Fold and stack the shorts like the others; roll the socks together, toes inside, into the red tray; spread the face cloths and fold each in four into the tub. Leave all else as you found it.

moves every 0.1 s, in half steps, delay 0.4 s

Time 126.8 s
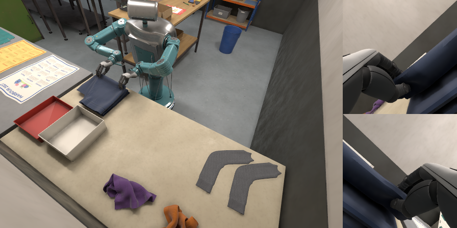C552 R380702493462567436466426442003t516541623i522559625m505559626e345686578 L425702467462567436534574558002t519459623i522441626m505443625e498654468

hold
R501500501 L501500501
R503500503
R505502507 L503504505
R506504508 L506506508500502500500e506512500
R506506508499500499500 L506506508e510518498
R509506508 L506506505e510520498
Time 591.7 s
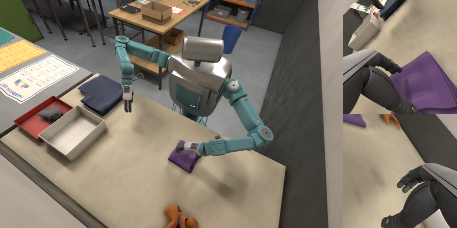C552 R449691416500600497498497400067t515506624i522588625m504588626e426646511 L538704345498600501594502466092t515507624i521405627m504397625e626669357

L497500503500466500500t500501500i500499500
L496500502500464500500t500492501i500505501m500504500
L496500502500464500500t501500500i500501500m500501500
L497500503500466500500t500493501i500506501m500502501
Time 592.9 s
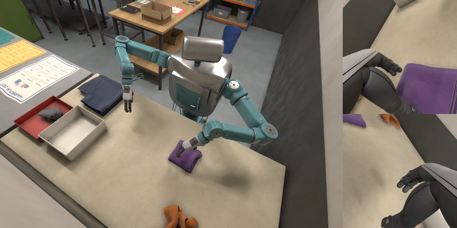C552 R449691416500600497498497400067t515506624i522588625m504588626e426646511 L535701347499600499591501542084t515503625i521405627m504403625e629666358

L499508501500464500500i500496498
L497518500500466500500t500501500
L496524502500470500500
L499524501500472500500
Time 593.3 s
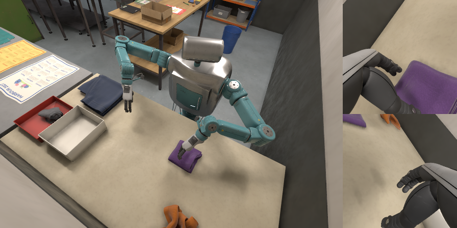C552 R449691416500600497498497400067t515506624i522588625m504588626e426646511 L534702348500600500577501564083t515503624i521405627m504403625e626667357

L501524501500482500500i501496498
L500524500i501494498
L500518500t500492501i500496499m500502500
Lt500485501i500501500m500505500
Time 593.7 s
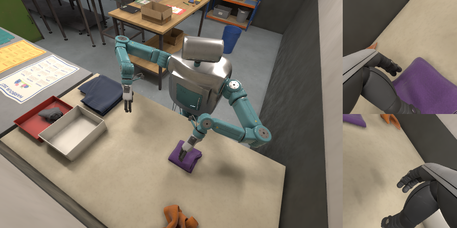C552 R449691416500600497498497400067t515506624i522588625m504588626e426646511 L534705348500600499559501581083t515502624i520405627m504404625e621669355

Lt500501500i500492498m500499500
Li500496498
hold
Li500499499
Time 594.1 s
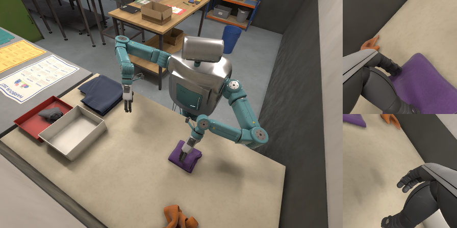C552 R449691416500600497498497400067t515506624i522588625m504588626e426646511 L534709348500600499552501585082t515502624i521404627m504404625e619671355

hold
hold
L501508499t500499500i501494498
L505516497t500492501i500496499m500503500
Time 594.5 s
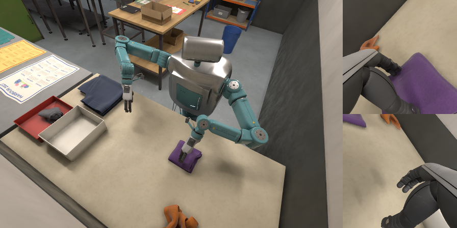C552 R449691416500600497498497400067t515506624i522588625m504588626e426646511 L534709348500600499552501585082t515501625i521403627m504404625e619671355

L505514497t500484501i500501500m500506500
Lt501480500i500506501m500507500
L500502500t500486500i500505501m500506500
Lt500495499i500501499m500504500
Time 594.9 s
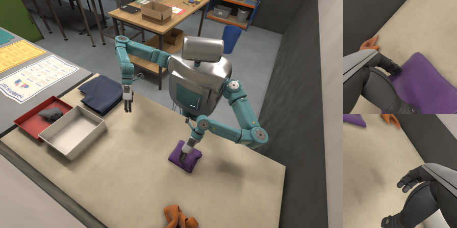C552 R449691416500600497498497400067t515506624i522588625m504588626e426646511 L534710348500600499553501585083t515502624i521404627m504404625e619671355

Li500499498m500505500
Lt500502500
Lt500503500i500498498
L500504500501498499500t500502500i500499498m500503500
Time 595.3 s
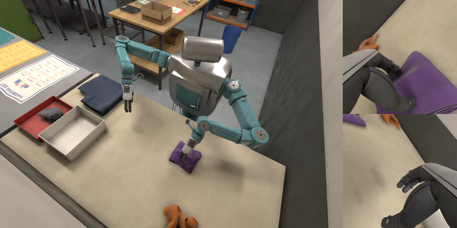C552 R449691416500600497498497400067t515506624i522588625m504588626e426646511 L535712347499600499553501585058t515484625i521411628m504411625e620672356

L500506500
Lt500501500
L500504500m500502500
L500506500
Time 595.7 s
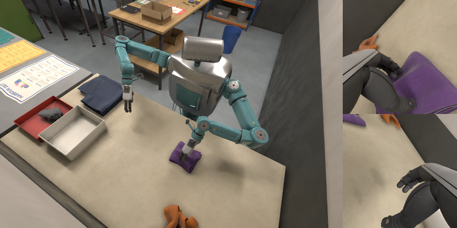C552 R449691416500600497498497400067t515506624i522588625m504588626e426646511 L535712347500600499552501585059t515486625i521410627m504414625e620672356

hold
Lt500504500i500499500m500499500
Lt500509500i500498500m500494500
Lt500512500i500497500m500491500
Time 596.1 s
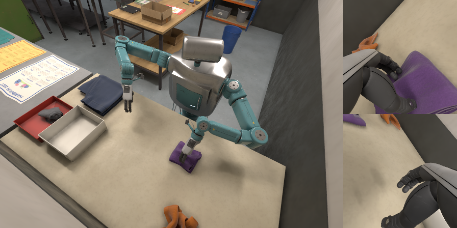C552 R449691416500600497498497400067t515506624i522588625m504588626e426646511 L535712347500600500552500586059t515487625i521410626m504415625e620672356

Lt500512500m500491500
Lt500510499i501498500m500493500
Lm500495500
L500506500t501505499i501499500
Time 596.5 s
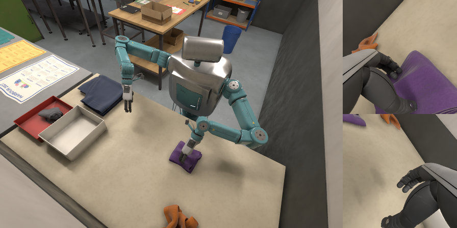C552 R449691416500600497498497400067t515506624i522588625m504588626e426646511 L535712347500600500552500586065t515491625i521409626m504413625e620672356

Lt501498500i500503500m500501500
L500506500t501493501m500502500
Lt501483501i499510501m500506500
L501508501t501474500i499515501m500509500
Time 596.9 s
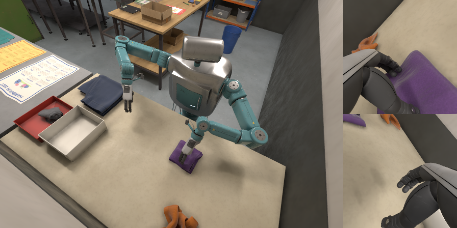C552 R449691416500600497498497400067t515506624i522588625m504588626e426646511 L535712347500600500552500586079t515501624i521406626m504407625e620672356

Lt501475499i500516500m500509500
Lt501484498i500511499m500507500
Lt501494499m500505500
Lt500503499i500501499m500502500
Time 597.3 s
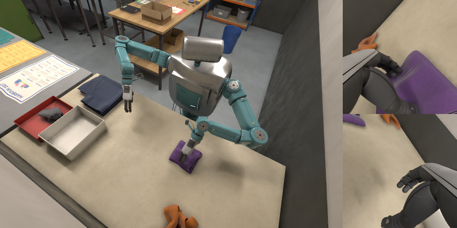C552 R449691416500600496498496400067t515506624i522588625m504588626e426646511 L535713347500600500552500586062t515489625i521413626m504411625e620673356

L500506500t500512501i500495500m500497501
Lt500516501i500492500m500495501
Lt500516500i500491500m499494500
Lt500514500i501492500m499495500
Lt500510499m499496500
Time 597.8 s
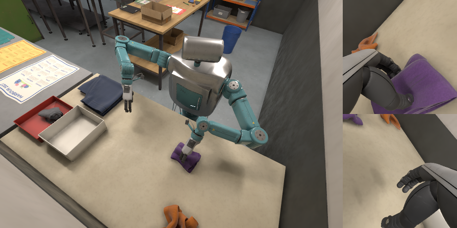C552 R449691416500600497498497400067t515506624i522588625m504588626e426646511 L535713347500600499552501586043t516478624i521421625m505418625e620673356

Lt500508500i501496500
Lt500498500i500502500m500502500
Lt501489500i500506500m500503500
L501508499t501478499i500512500m500506500
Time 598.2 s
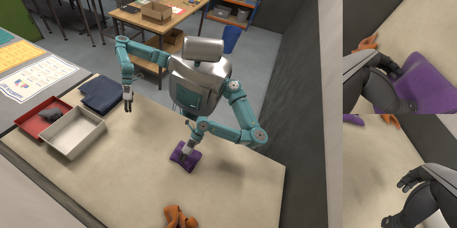C552 R449691416500600496498496400067t515506624i522588625m504588626e426646511 L535713347500600500552500586064t515492624i521413625m504413625e620673356

Lt502472497i500516499m500508499
Lt501475496i500516498m500510499
Lt501483497i500514498m500510499
Lt500492499i500509499m500508500
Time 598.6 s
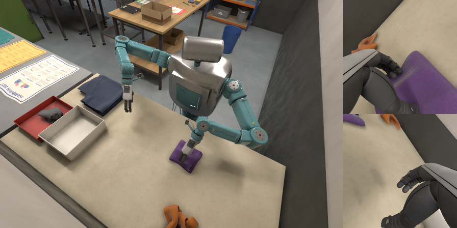C552 R449691416500600496498496400067t515506624i522588625m504588626e426646511 L535713347500600500552500586068t515496624i521413625m504413625e620673356

Lt500500501i500504500m500503501
L501508501t500509502i500497501m500499501
Lt499513502i500494501m500497501
Lt499514502i500493501m500496501
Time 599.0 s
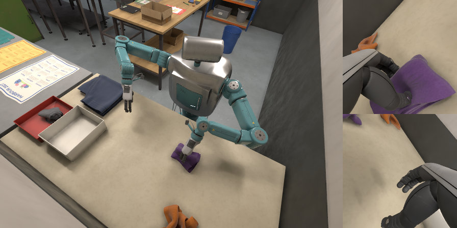C552 R449691416500600496498496400067t515506624i522588625m504588626e426646511 L535713347500600499552501586030t516470622i521428624m504424624e620673356

Lt500512501i500494500
Lt500510500i500495500m500497501
L500508500i500496500
L500506500t501500500i500501500m500502500
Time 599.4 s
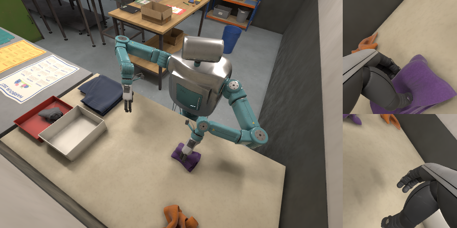C552 R449691416500600496498496400067t515506624i522588625m504588626e426646511 L535713347500600499552501586039t515478624i521425625m504424625e620673356

Lt501489500i500505500
L500508500t502479498i500511499m500505499
Lt502473495i500515498m500507499
Lt502477494i500514497m500508498
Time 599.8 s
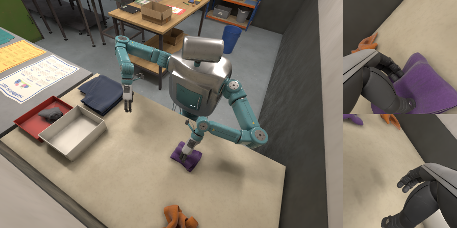C552 R449691416500600496498496400067t515506624i522588625m504588626e426646511 L535713347500600500552500586050t515487624i521421625m504422625e620673356

Lt502483495i500513497m500508499
Lm500508499
Lt502487496i499512497
Lt502485496i499512497m500507499
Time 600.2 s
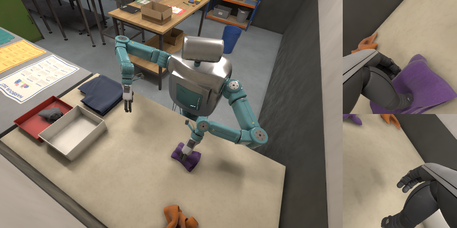C552 R449691416500600496498496400067t515506624i522588625m504588626e426646511 L535713347500600500552500586030t515473623i521429625m504425624e620673356

Li499512497
Li500512497m500507499
Lt502484495i500513497m500507499
hold
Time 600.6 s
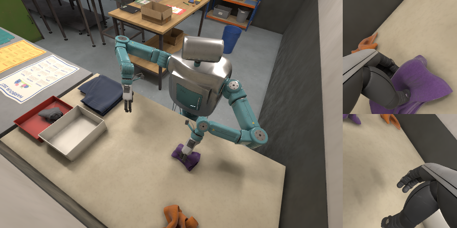C552 R449691416500600496498496400067t515506624i522588625m504588626e426646511 L534713347500600499552501586020t515467622i521433624m504431624e620673356

Lt502483494i499513496m500507498
Li499514496m500508498
hold
hold
Lt503482494
hold
hold
Li500514496
hold
hold
Lm500508498
Lt503481494
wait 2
Li499515496
hold
L501506501
L503504500t503480493m501508498
L503498500
L501492501
L500486500m500508498
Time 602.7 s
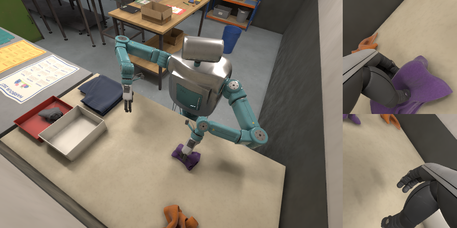C552 R449691416500600496498496400067t515506624i522588625m504588626e426646511 L534713347500600499552501586018t515467623i521435625m504434625e620673356

L500480500i500515495
L500476500t503479493
L499476501
L497474500i499515495m500508497
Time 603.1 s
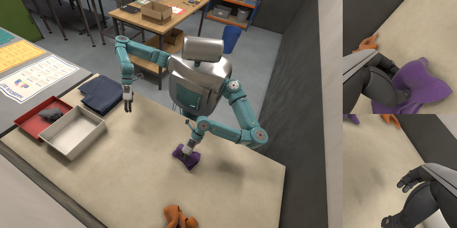C552 R449691416500600497498497400067t515506624i522588625m504588626e426646511 L535711347500600500552500586017t515467623i521435625m505435625e620672356

L497474500
L499476501t503478492
L499476501
L497476500
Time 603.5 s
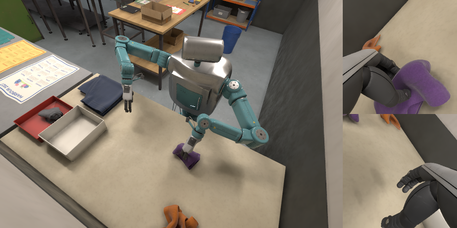C552 R449691416500600497498497400067t515506624i522588625m504588626e426646511 L535706348500600500552500586017t515467624i522436625m504435625e619670355

L497480500
L499486501
L500490500
L500494500
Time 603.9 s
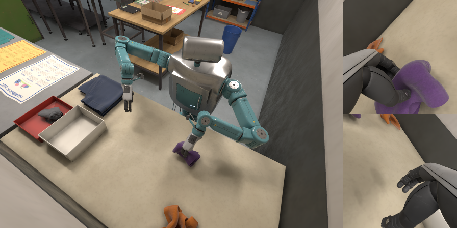C552 R449691416500600497498497400067t515506624i522588625m504588626e426646511 L534701348500600500552500586016t515467624i521436625m504436625e618668354

hold
hold
hold
hold
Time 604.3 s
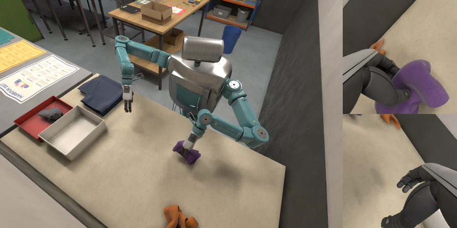C552 R449691416500600497498497400067t515506624i522588625m504588626e426646511 L534698348500600500552500586016t515467624i521436625m504436625e617667354

R500498500 L499494499
R500496500 L499488499
R500492500 L497476497500498500500
R500488500 L497464495500496500500
R500484500 L491454489500496500500
R500482500 L488452484500496500500e481472494
R500482500 L483454480499494501500
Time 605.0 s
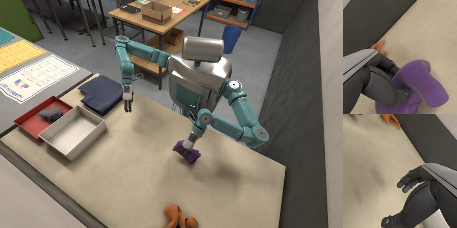C552 R449691416500600497498497400067t515506624i522588625m504588626e426646511 L534697348500600500552500586016t515467624i521436625m504436625e617666354

R500484500 L480458474499490501500
R500486500 L475464467500490500500
R499490499 L471472463500490500500
R500492500 L469476462500492500500
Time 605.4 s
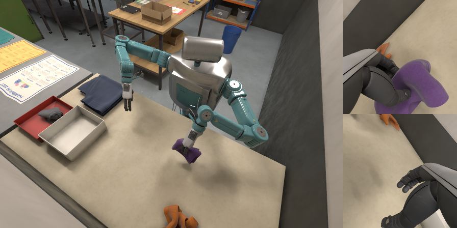C552 R449687416500600496498497400067t515506624i522588625m504588626e426644511 L532687345500600500549500587016t515467624i521436625m504436625e612661352

R500492500 L471480461500492500500
R500492500 L469482459499492501500i499515495
R501492499 L466484460499492501500t504478492
R500492500 L466484460499492501500
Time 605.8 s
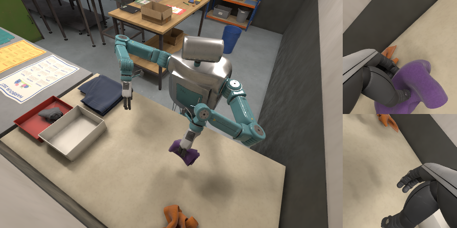C552 R449685416500600497498497400067t515506624i522588625m504588626e426644510 L527680339500600500543500590016t514467624i521436625m504436625e606658352

R500492500 L468484458499492499500
R500492500e503490500 L468486458499492499500
R500492500 L466488460499490501500e461480505
R500490500 L466492460499490501500
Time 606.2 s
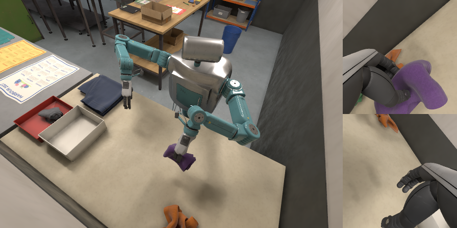C552 R449683416500600497499497400067t515506624i522588625m504588626e426643510 L520676331500600501538500592016t513467624i521436625m504436625e598656351

R500490500 L466492460499488501500
R500490500 L465494458499488501500
R500488500 L463494457500488500500
R500488500 L465494458499488499500
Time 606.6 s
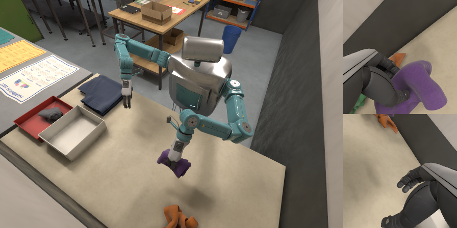C552 R449681416500600497498497400067t515506624i522588625m504588626e427641510 L512673321500600501531500595016t512467624i521436625m504436625e587651353

R500488500 L465494461497488500500
R500490500 L468496464499488501500
R500492500 L471498469499490501500
R500494500 L479500479497492500500
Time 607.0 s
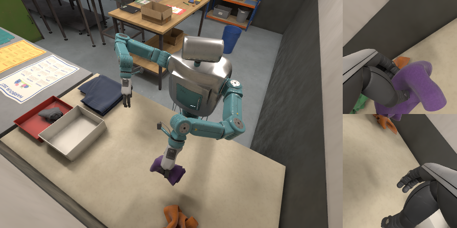C552 R449679415500600496498496400067t515506624i522588625m504588626e427641510 L505672312500600501523499597016t512467624i521437625m504436625e575648356

R500496500 L488500487497494500500
L495498493
R500498500
hold
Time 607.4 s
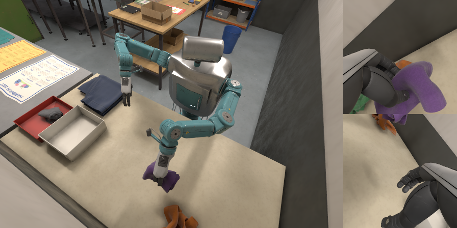C552 R449677415500600497498497400067t515506624i522588625m504588626e427640510 L499671305500600501517499599016t511467623i521437625m504436625e566645360

hold
hold
hold
B500498499
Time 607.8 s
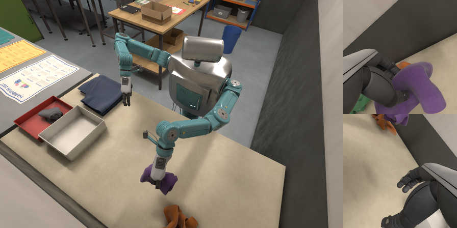C552 R449676416500600497498497400067t515506624i522588625m504588626e427640510 L497671303500600500514500599016t511467623i521437625m504436625e562644362

B502491493
B505480483
B507468473
B509457465
B510449458
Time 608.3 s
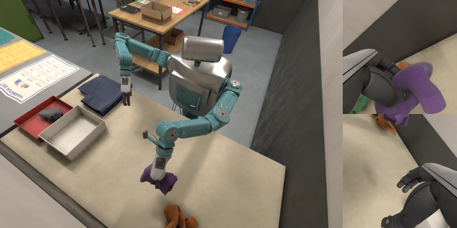C552 R448676417500600497498497400067t515506624i522588625m504588626e426640511 L495671304499600500515500599016t511467623i521437625m504436625e560644363

Li499515495 B511443453
B511439450
B512438450
B512439451
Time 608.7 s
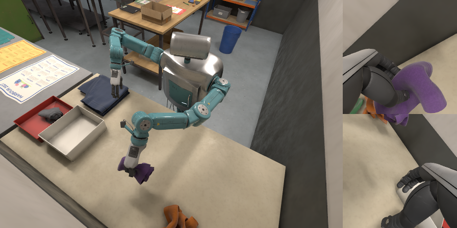C552 R428676432500600497489497401067t515506624i522588625m504588626e417640525 L466671317499600500523500597016t512467624i521437625m504436625e541644368

B511443453
B509449458
B508458465
B507468473
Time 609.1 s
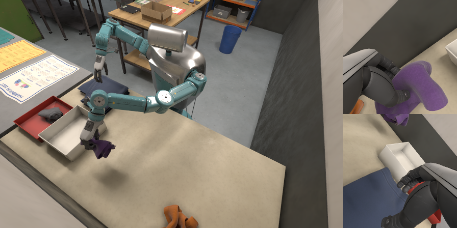C552 R397676465500600496474496403067t515506624i522588625m504588626e400640558 L416671345500600500538500593016t513467624i521437625m504436625e499644384

B505479482
B502491492
hold
L504500496501500501500
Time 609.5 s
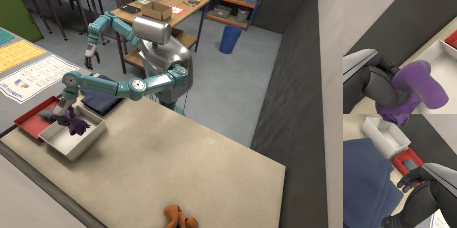C552 R376676495499600496463496407067t515506624i522588625m504588626e390640588 L380671373500600499549501587016t514468624i521436625m504436625e465644403

hold
hold
hold
hold
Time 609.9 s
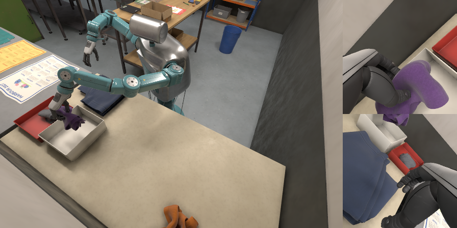C552 R373676500499600497461496408067t515506624i522588625m504588626e388640596 L374671378500600500551501586016t514468624i521436625m504436625e457644408

hold
hold
hold
hold
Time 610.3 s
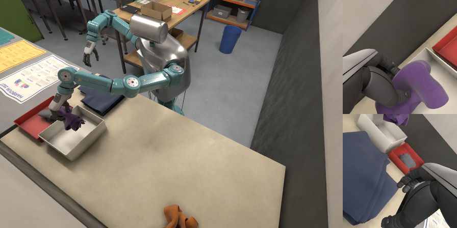C552 R373676500499600497461497408067t515506624i522588625m504588626e388640596 L374671378499600500551500586016t514468624i521436625m504436625e457644408

hold
hold
hold
hold
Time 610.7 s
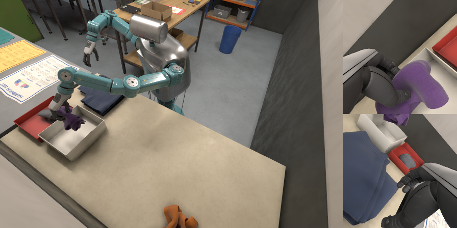C552 R372676500499600497461497408067t515506624i522588625m504588626e388640596 L374671378499600500551500586016t514468624i521436625m504436625e457644408

hold
L501502501
L506506502
L509510505
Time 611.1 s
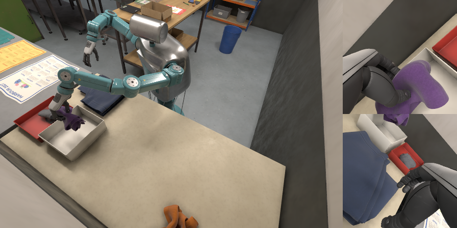C552 R372676500499600497461497408067t515506624i522588625m504588626e388640596 L374671378499600500551500586016t514468624i521436625m504436625e457644408

L512514505
L516518509
L518522510
L518522510
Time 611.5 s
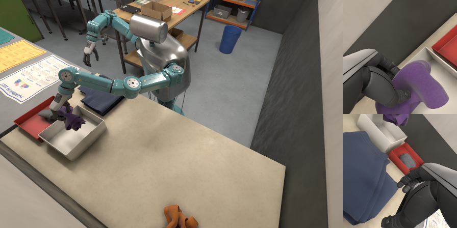C552 R372676500499600497461497408067t515506624i522588625m504588626e388640596 L375672379499600500551500586016t514468624i521436625m504436625e458646406

L518524510
L516524509501498499500
L513526509
L512526508
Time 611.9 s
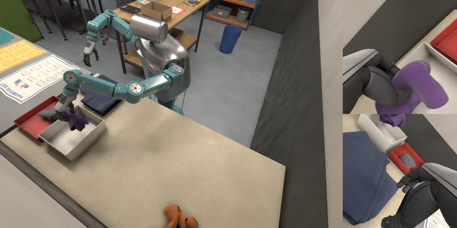C552 R372676500499600497461497408067t515506624i522588625m504588626e388640596 L378676380499600500551501586016t514468624i521436625m504436625e461649402

L510528506
L509530505
L506530505
L504530504
